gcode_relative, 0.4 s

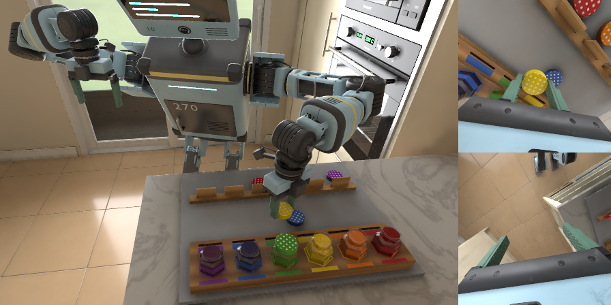R 360 -223 254, 0 0 -100, 0 100 0, 110. L 515 336 78, 0 0 -100, -72 69 0, 47. Base. Camera 1033 298 608, -80 -16 -58, -19 98 0

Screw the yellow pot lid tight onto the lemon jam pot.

T2 G91 G1 X60.9 Y59.2 Z40.6 A-0.1 B0.0 C48.4 S38.3
